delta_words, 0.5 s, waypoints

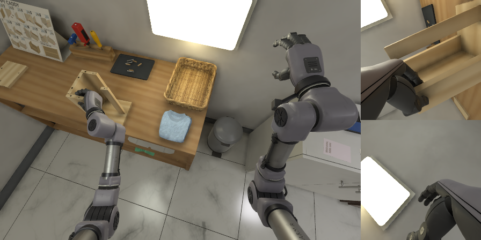R 294 358 362, 4 68 74, -9 -73 68, 68, tips 15 5 124, 24 88 125, 5 89 125, -15 89 122, -37 88 109. L -436 604 364, -92 26 28, -29 -1 -96, 8, tips 16 -35 123, 21 -58 125, 5 -58 125, -12 -58 122, -30 -54 109. Base. Head 0 66. Camera 1608, 0 91 41, 100 0 0

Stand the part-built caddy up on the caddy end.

R right 0 open 1t500500500i500500500m500500500r500500500l500500500 L tipaway 1 open 2t500501500i500498500m500499500r500499500l500499500 B500501500
